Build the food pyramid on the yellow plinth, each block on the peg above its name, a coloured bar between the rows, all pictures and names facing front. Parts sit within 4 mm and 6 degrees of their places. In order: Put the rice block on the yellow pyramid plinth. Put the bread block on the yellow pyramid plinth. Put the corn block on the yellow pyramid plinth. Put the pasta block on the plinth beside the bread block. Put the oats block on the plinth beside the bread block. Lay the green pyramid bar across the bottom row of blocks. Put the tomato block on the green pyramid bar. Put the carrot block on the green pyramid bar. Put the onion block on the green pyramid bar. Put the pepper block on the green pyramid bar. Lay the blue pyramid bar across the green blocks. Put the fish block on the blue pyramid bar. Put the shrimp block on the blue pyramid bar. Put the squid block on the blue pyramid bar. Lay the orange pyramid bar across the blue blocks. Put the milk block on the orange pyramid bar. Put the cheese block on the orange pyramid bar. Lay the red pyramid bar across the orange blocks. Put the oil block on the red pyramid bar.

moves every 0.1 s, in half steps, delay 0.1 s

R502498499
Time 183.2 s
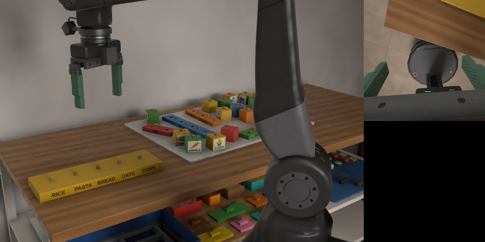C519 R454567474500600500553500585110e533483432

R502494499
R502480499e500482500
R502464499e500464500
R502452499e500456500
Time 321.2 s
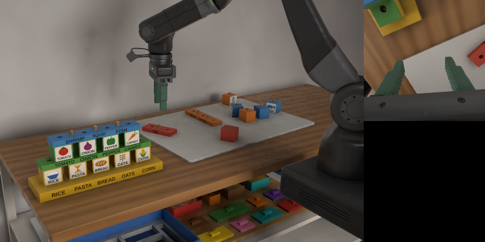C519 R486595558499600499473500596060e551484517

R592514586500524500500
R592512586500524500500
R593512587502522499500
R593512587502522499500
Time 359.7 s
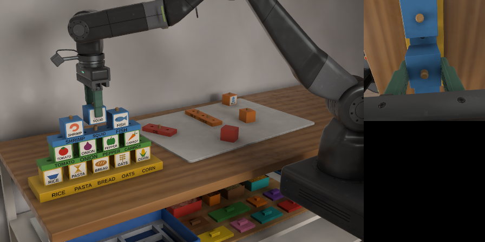C519 R442588515500600500444500583043e528500497

R504514499
R503514498
R502514499
R502512499
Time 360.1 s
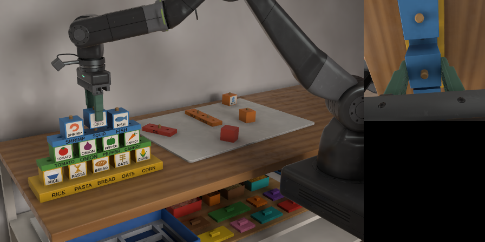C519 R442591515500600500444500583043e527501497

R503510501
R503508501
hold
hold
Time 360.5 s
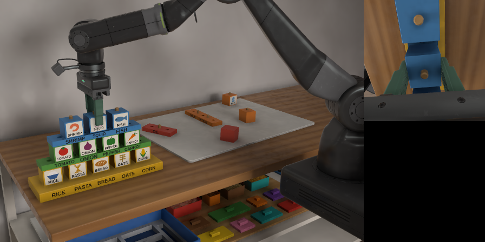C519 R442594515500600500444500583043e526502497

hold
R504498499500500500517
hold
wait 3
R502498499
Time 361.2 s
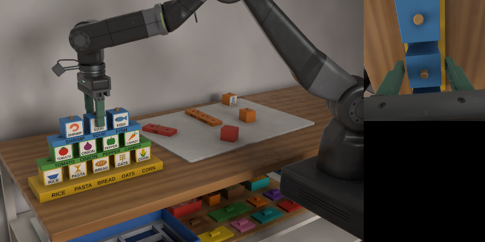C519 R442595515500600500444500583060e526502497

R502482499
R503454501
R513428516501504502500
R529414541500512500500
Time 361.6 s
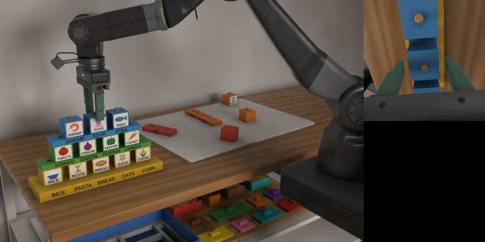C519 R442588515500600500445500583060e527500497

R548432569500520500500
R562476591500528500500
R568510601500534500500
R568526604500536500500
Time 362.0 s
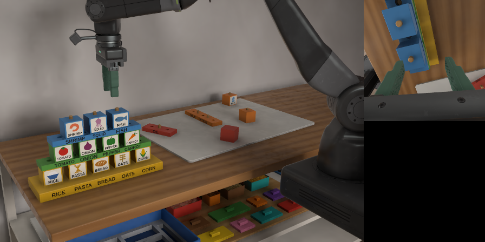C519 R453578532500600500460500592060e536492503

R567532602500536500500
R568532601500538500500
R568532601500540500500
R568532601502542499500
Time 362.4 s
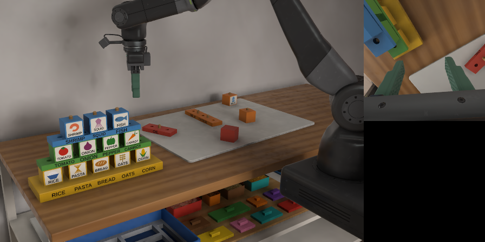C519 R467585555500600500488500599060e542489514

R568532601502542499500
R567532599500542500500
R567532599500544500500
R567532602502544499500
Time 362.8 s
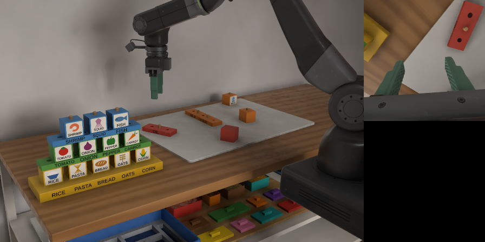C519 R482593577500600499521501598060e545490525

R567532602502542499500
R568532601501542502500
R568532601501540502500
R568530601500540500500
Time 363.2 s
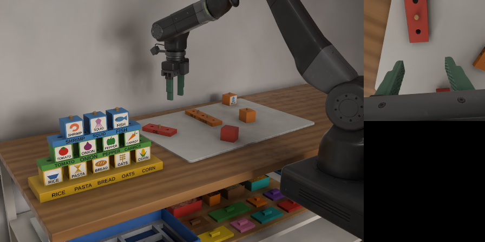C519 R496601600500600500552500586060e548493539

R566532601502538499500
R566534601502536499500
R565534596500534500500
R563536593500530500500
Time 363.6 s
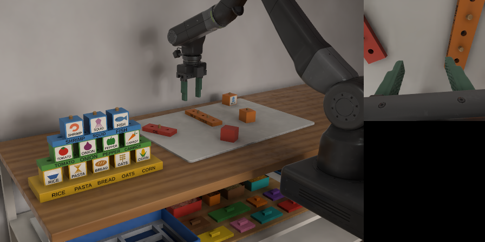C519 R511608623500600500574500567060e551500553

R553534578503522501500
R536532555503514501500
R521522529
R509508511500502500500
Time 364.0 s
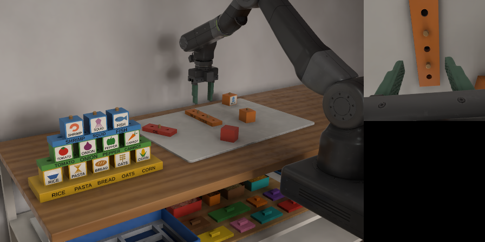C519 R521616638500600500583500555060e555509565

hold
hold
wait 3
R499500498
R498500497
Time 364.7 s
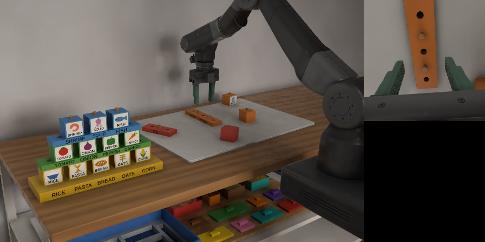C519 R521617639500600500583500555060e555510566

hold
hold
hold
R502514499
R503534498
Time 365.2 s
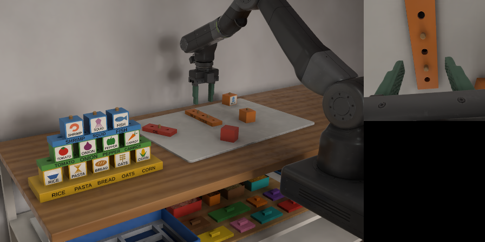C519 R521617639500600500583500555060e555510566

R503546498
R502548499
R501544497
R501538497
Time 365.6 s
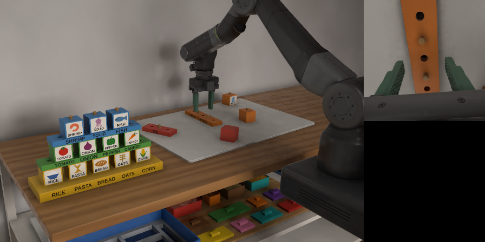C519 R521626639500600500583500555060e553515569

R502528499
R502518499
hold
R499500498
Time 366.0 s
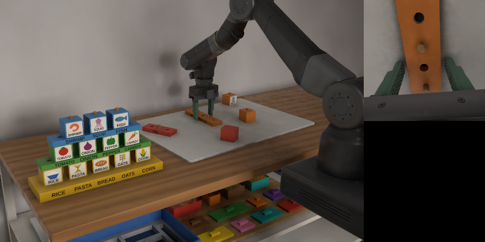C519 R521633639500600500583500555060e552519571

hold
hold
R502498499500500500460
R502498499500500500460
R502498499500500500460
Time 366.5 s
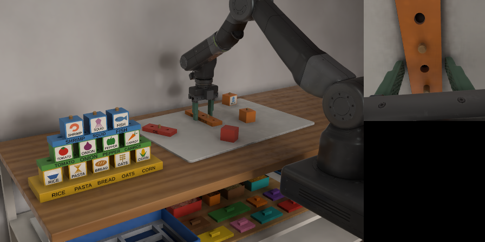C519 R521633639500600500583500555060e551519571

R502498499500500500460
R501494497500500500490
R498480494500500500490
R495464489500500500490
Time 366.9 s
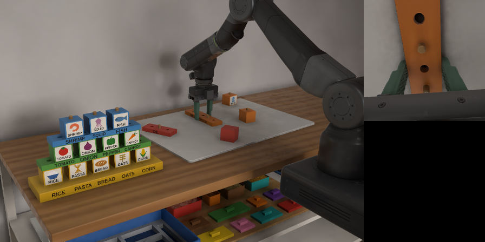C519 R521633639500600500583500555047e552519571

R484452472500494500500
R472448454500486500500
R458446432502478499500
R449446418500472500500
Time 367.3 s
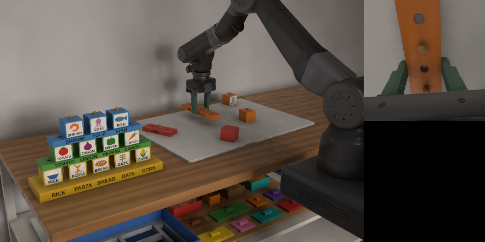C519 R517624633500600500580500559047e551512565

R444448410500468500500
R442452404500466500500
R441456402500464500500
R440458405498464501500
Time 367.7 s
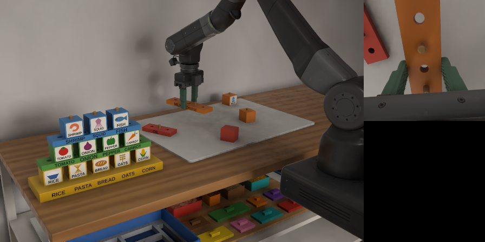C519 R505613613500600501564499577047e548501550

R440458405498462501500
R442458404500462500500
R442460404500462500500
R440460405498460501500
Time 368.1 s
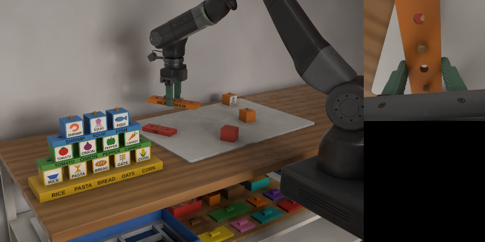C519 R491604592500600501540499592047e546494536

R442460407497460499500
R442458407500460500500
R443458406500460500500
R442458404498460501500
